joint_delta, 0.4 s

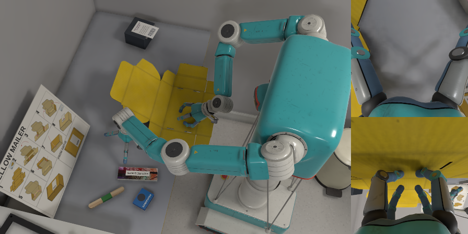R joints 69 15 -101 100 16 -80 67, 424 8 826, 70 12 -70, 38 77 51, 37, tips 0 -24 122, 26 0 123, 0 26 123, -26 0 123. L joints 69 27 -75 44 88 -69 -49, 591 196 827, 2 -11 -99, -21 97 -11, 126, tips 0 105 99, 104 0 100, 0 -102 102, -104 0 100. Torso joints 495. Base. Camera 168 848 2283, 17 -49 -86, -93 -36 2

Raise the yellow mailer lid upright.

R493495495486497507498504t500496501i501500501m500500500r500500500 L476606511697532546565500t500500500i501500499m500496495r499500498 T498
